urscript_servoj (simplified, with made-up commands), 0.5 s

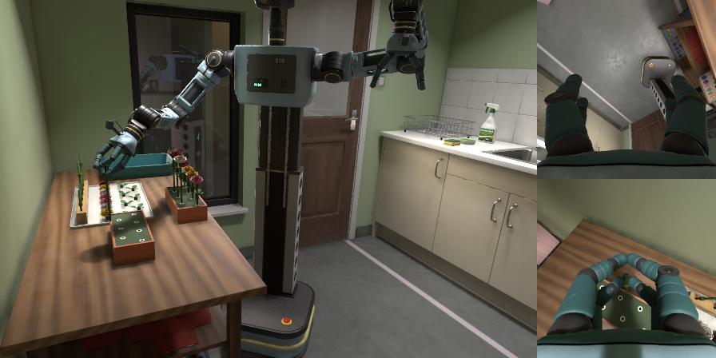R joints 19 35 -17 91 7 -60 132, 625 -389 264, 71 -28 -64, -37 -93 0, 0, tips 19 -6 131, 19 8 131, -19 10 131, -19 -10 131. L joints 127 79 -100 94 -81 116 -73, 406 449 547, 0 0 -100, 0 -100 0, 112, tips 19 66 131, 19 -66 131, -19 -66 131, -19 66 131. Torso joints 880. Base. Camera 1543 379 578, -93 -24 -29, -26 96 3
right: servoj([0.3235, 0.6102, -0.2951, 1.5914, 0.1161, -1.0419, 2.3121])
right: rq_move(255)
right: set_thumb([0.019, -0.006, 0.131])
right: set_index([0.019, 0.008, 0.131])
right: set_middle([-0.019, 0.010, 0.131])
right: set_ring([-0.019, -0.010, 0.131])
left: servoj([2.2202, 1.3843, -1.7464, 1.6475, -1.4095, 2.0221, -1.2814])
left: rq_move(0)
left: set_thumb([0.019, 0.066, 0.131])
left: set_index([0.019, -0.066, 0.131])
left: set_middle([-0.019, -0.066, 0.131])
left: set_ring([-0.019, 0.066, 0.131])
set_torso([0.880])
set_base([0.000, 0.000, 0.0000])

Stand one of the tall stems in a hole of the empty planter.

right: servoj([0.5073, 0.3568, -0.4331, 1.3625, -0.1469, -1.1022, 2.4784])
right: set_thumb([0.019, -0.004, 0.130])
right: set_index([0.019, 0.005, 0.130])
right: set_middle([-0.019, 0.005, 0.130])
right: set_ring([-0.019, -0.005, 0.130])
left: servoj([2.2215, 1.3871, -1.7455, 1.6527, -1.4083, 2.0233, -1.2784])
set_base([0.000, 0.000, -0.0003])
